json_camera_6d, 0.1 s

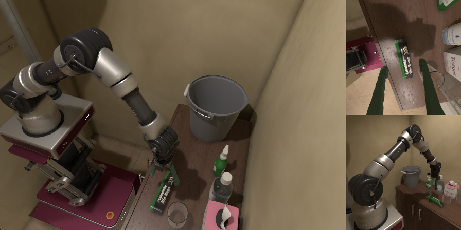R -34 254 881, -1 67 74, 93 29 -24, 91. Camera 955, 3 -66 -75
{"arm": {"position": [-0.034, 0.254, 0.881], "rotation": [0.374, -0.688, 0.622, 0.928, 0.286, -0.241], "gripper": 0.091}}

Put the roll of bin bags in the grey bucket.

{"arm": {"position": [-0.040, 0.267, 0.882], "rotation": [0.389, -0.683, 0.618, 0.921, 0.298, -0.251], "gripper": 0.091}}
